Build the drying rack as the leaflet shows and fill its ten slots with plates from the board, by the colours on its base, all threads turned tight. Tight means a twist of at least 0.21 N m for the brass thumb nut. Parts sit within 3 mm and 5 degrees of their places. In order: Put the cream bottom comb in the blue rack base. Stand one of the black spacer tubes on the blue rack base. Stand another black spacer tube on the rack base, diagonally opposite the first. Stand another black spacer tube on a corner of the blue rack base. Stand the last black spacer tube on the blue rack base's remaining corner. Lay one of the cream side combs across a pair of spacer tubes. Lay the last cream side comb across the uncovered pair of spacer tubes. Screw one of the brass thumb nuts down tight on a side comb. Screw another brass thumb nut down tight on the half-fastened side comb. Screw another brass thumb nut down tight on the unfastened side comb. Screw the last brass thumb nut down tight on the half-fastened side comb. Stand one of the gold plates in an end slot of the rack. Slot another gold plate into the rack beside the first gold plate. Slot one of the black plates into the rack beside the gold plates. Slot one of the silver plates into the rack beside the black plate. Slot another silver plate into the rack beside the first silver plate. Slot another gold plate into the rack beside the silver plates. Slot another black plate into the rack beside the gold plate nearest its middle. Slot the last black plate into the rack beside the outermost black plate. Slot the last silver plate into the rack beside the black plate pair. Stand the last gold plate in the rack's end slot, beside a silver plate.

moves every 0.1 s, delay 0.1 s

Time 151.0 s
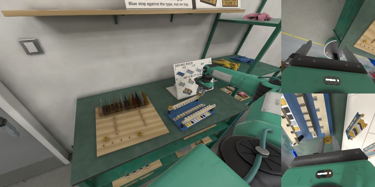C539 R620640420500600499469500595027e629567328 L374597293500600499584500554110e348553205 E468538

R500500498500557499500
R500500498499556500500
R500500498499557500500
R500500498500557500500
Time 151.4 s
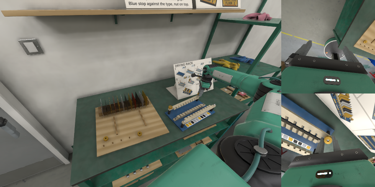C539 R620640419500600499547501588027e629567328 L374596293500600499584500554110e348553205 E468538

R500500498500557500500
R499500498499556500500
R499500498499557500500e498498503 Le501500501
R499500498499557500500
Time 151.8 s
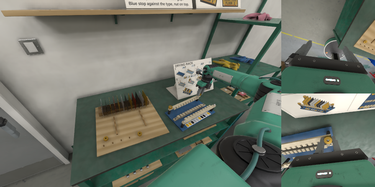C539 R620640419500600500593500537027e629567328 L374596293500600499584500554110e348553205 E468538

R499500498499557500500
R499500498499557500500
R499500498499557500500
R499500499499556500500
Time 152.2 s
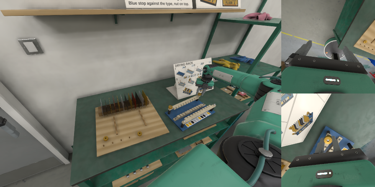C539 R620640419500600500586500448027e629566328 L374596293500600499584500554110e348553205 E468538

R499500499499556500500
R499500499499556499500
R499500499499557499500
R499500499499557500500
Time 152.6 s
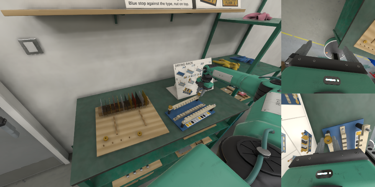C539 R620640419500600500533500405027e629566328 L374596293500600499584500554110e348553205 E468538

R499500499500556500500
R500500499499556500500
R500500499499557500500e497499504
R500500499500553500510 Le500504503
